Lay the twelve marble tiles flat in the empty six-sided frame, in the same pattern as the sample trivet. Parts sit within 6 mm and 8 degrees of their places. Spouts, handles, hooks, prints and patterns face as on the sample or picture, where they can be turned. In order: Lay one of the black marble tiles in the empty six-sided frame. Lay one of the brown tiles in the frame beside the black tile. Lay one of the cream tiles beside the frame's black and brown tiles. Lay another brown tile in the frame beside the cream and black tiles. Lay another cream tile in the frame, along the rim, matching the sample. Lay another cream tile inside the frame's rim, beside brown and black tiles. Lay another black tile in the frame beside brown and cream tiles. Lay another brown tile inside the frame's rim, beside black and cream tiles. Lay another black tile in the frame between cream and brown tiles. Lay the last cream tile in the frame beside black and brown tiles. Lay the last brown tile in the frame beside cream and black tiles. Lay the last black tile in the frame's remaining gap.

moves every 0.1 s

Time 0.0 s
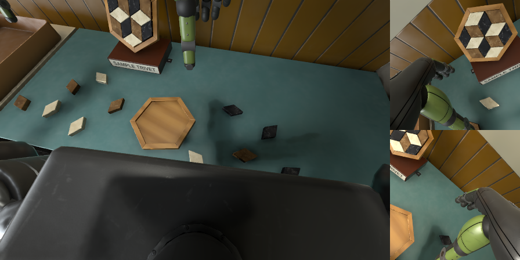C567 R500532303499600500512500599096t515488623i521606624m504606625r487607622l472604602e574487280 L407538344500600501487501401096t515512623i521394624m504394625r487393622l472396602e372540273 E507567

R501499500 L501499500
hold
B498500500
R501500499 L501499499 B496500500
B494500500
B492500500
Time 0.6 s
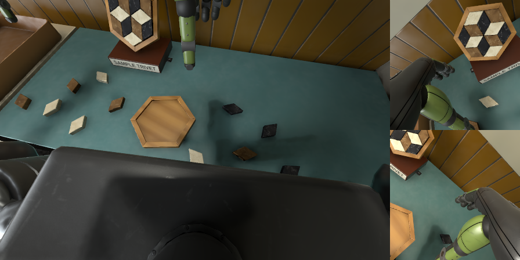C567 R499532303500600500512500599096t515488623i521606624m504606625r487607622l472604602e574487280 L407538344500600500487500401096t515512623i521394624m504394625r487393622l472396602e372540273 E507567

B491500500
B490500500
B490500500
B490500500
B491500500
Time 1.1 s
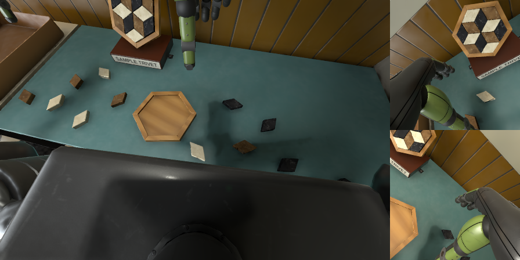C567 R499532303500600500512500599096t515488623i521606624m504606625r487607622l472604602e574487280 L407538344500600501487501401096t515512623i521394624m504394625r487393622l472396602e372540273 E507567

B492500500
B493500500
B495500500
B497500500
hold
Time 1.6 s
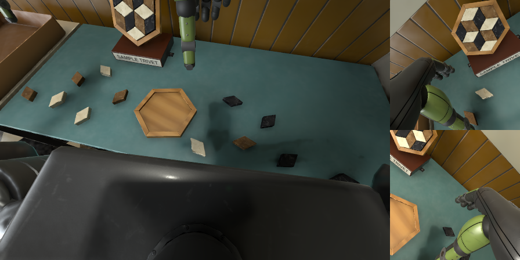C567 R499532303500600500512500599096t515488623i521606624m504606625r487607622l472604602e574487280 L407538344500600501487501401096t515512623i521394624m504394625r487393622l472396602e372540273 E507567

hold
hold
hold
hold
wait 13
R501498500 L501497500
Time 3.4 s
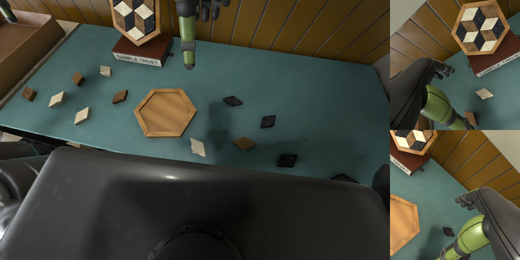C567 R499532303500600500512500599096t515488623i521606624m504606625r487607622l472604602e574487280 L407538344500600501487501401096t515512623i521394624m504394625r487393622l472396602e372540273 E507567

R501494500e499494500 L501493500e500495499
R501488499e499488500 L501488499e499489499
R501483499e499482501 L501483499e499483498
R501479499e499479501 L501479499e500480499
R501474500e499477500 L501474500e500477501
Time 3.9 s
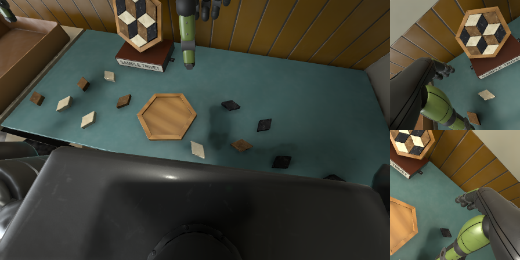C567 R499531303499600500512500599096t515488623i521606624m504606625r487607622l472604602e574488280 L407538344500600501487501401096t515512623i521394624m504394625r487393622l472396602e372541273 E507567

R501472500e499477499 L501472500e501476503
R501475499e499478499 L501474500e501478501
R501478499e499479500 L502477499e500479500
R501479499e499479500 L502479499e500480499
R501479500e499479500 L501478499e500480499
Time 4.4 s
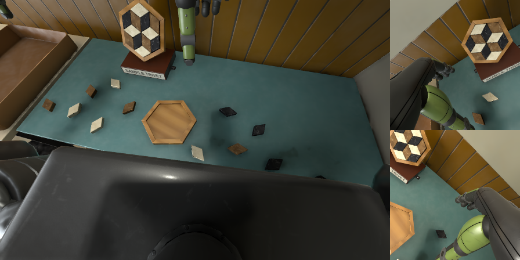C567 R499530303500600500512500599096t515488623i521606624m504606625r487607622l472604602e574488279 L407537344500600500487501401096t515512623i521394624m504394625r487393622l472396602e372540274 E507567

R501480500e499480500 L501479499e500480499
R501480499e499480501 L501480499e500481499
R501479499e499479501 L501479499e500480499
R501479499e499478501 L501478499e500479499
R501477499e499478500 L501476499e500478499
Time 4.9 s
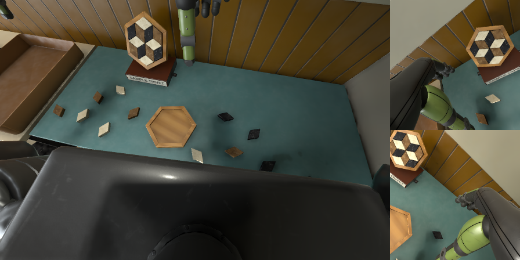C567 R499530303499600500512500599096t515488623i521606624m504606625r487607622l472604602e574488279 L407537344500600500487500401096t515512623i521394624m504394625r487393622l472396602e372540273 E507567

R501478499e499479500 L501477499e500479499
R501479499e499480500 L501479499e500480499
R502480499e499480500 L502479499e500481500
R501480499e499480500 L501479499e500481499
R501480498e499480501 L501480499e500481499
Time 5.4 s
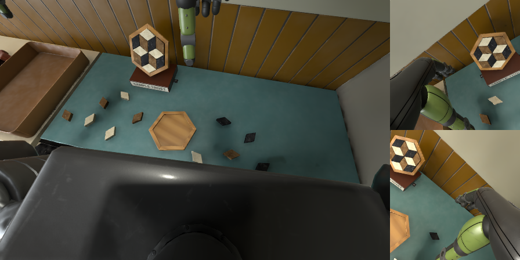C567 R499530303499600500512500599096t515488623i521606624m504606625r487607622l472604602e574487279 L407537344500600500487500401096t515512623i521394624m504394625r487393622l472396602e372540273 E507567

R501480498e499480501 L501480499e499481498
R501482498e499480501 L501482499e499481497
R501487499e499483502 L501487498e498484496
R501493499e499490501 L501492498e499492497
hold
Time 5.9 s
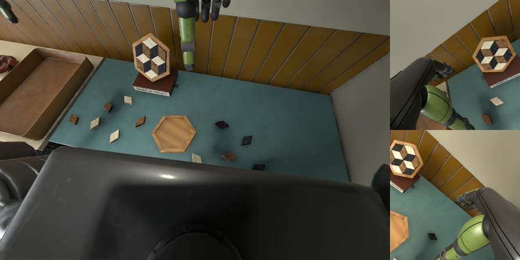C567 R499532303500600500512500599096t515488623i521606624m504606625r487607622l472604602e574487279 L407539344500600500487500401096t515512623i521394624m504394625r487393622l472396602e372540272 E507567

hold
hold
hold
hold
E500492
E500474
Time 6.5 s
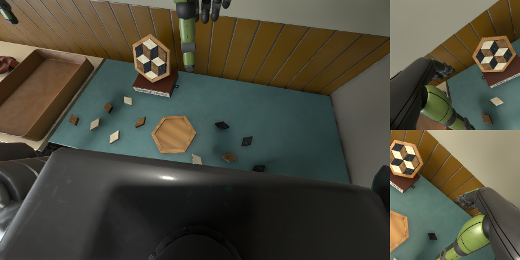C566 R499532303500600500512500599096t515488623i521606624m504606625r487607622l472604602e574487279 L407539344500600501487501401096t515512623i521394624m504394625r487393622l472396602e372540272 E507566

E500454
E500449
E500463
hold
hold
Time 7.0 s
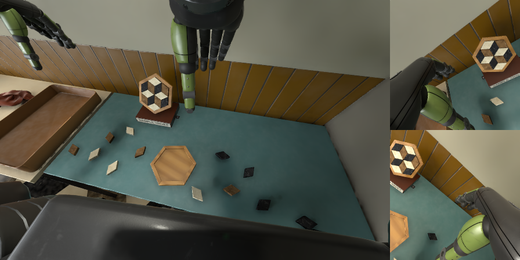C555 R499535300499600500512500599096t515488623i521606624m504606625r487607622l472604602e574490276 L407542341500600501487501401096t515512623i521394624m504394625r487393622l472396602e372543269 E507555

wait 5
Rr500498500
Ri501500500m501500500r500475500l501490505
Ri502500500m502500500r501445484l504460505
Rr502440459l507437484
Ri502500500r503460446l506447458
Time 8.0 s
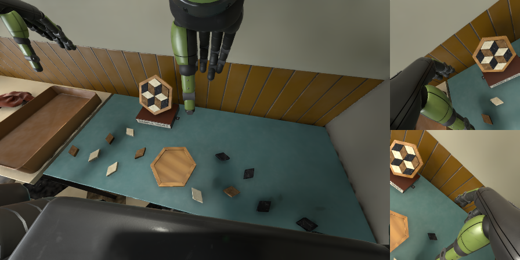C555 R499535300499600500512500599096t515488623i523605624m506606625r488554607l476565607e574490276 L407542341500600500487501401096t515512623i521394624m504394625r487393622l472396602e372543269 E507554

Rr501486460l503474456
Rr501498482l501496471
hold
R503500499t500506501i500491501m500493500r500500498l500500495
R507502503t500512501i500485501m500488500r500500499
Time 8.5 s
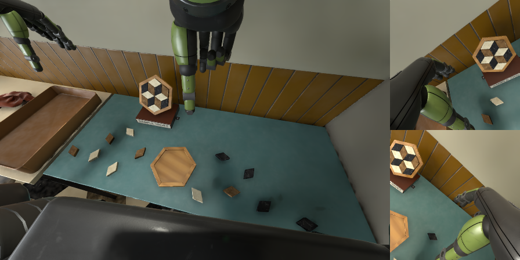C555 R500535300500600500512500599096t515489623i524603625m506605625r490540567l479539561e574490276 L407542341500600500487501401096t515512623i521394624m504394625r487393622l472396602e372543269 E507554

R514505507500499500500t500513501i500486501m500488500
R525510514t500513500i500489500m500488500
R534515519500498500500t500512500i500489500m500488500
R541519520500497500500t500513500i500489500m500488500
R545522519500497500500t500512500i500490500m501488500
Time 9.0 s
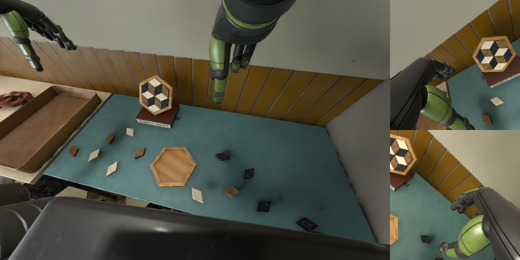C555 R514542308500600500509500600060t515509624i524582626m506585625r490540566l478539560e589499278 L407542341500600500487501401096t515512623i521394624m504394625r487393622l472396602e372543269 E507554

R546523516500496500500t500505500i500495500m501495500
R546524513500496500500t500503500i500497500m500495500
R546525509500496500500t500499500m500499500e543531483
R546526506500496500500t500510499i499494499m500494499r500500499l501500499e541531477
R547527503500496500500t500501500i500499500m500499500r500501500l501500500
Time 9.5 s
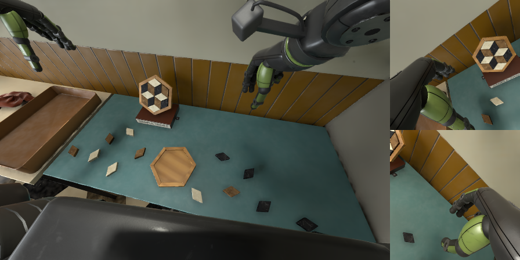C555 R538556316499600500502500600045t515516624i524576626m506577625r490540566l478539559e612516271 L407542341500600500487501401096t515512623i521394624m504394625r487393622l472396602e372543269 E507554

R547529501500496500500t501512499i500495499m500494499r500500499l501501499
R546529498501495500500t500497500i500503500m500501500r500500501l500500501
R545529495501495500500
R545530492500495500500
R544530490500495500500
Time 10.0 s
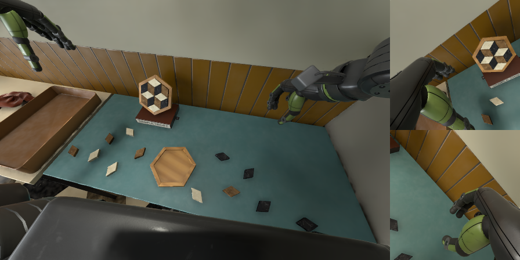C555 R560570315499600500494500600042t515519624i523576625m506576625r490540566l479539560e630537250 L407542341500600501487501401096t515512623i521394624m504394625r487393622l472396602e371543269 E507554

R542531487500495499500
R541532485500495499500
R540532483500495500500
R539532480500495500500
R537532478500494500500
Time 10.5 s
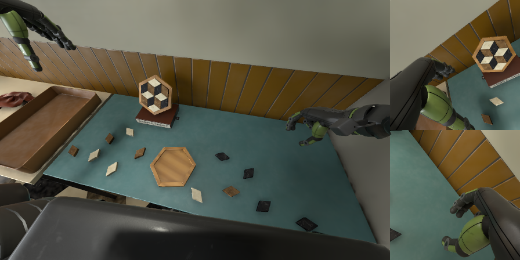C555 R585590307500600500484500599044t515517624i523576625m507576625r490540566l479539560e634551221 L407542341500600500487501401096t515512623i521394624m504394625r487393622l472396602e371543269 E507554

R535533475500494500500e490516449
R533533473500495500500e487516453
R530533471500495500500
R528533469500495500500
R526534466500495500500
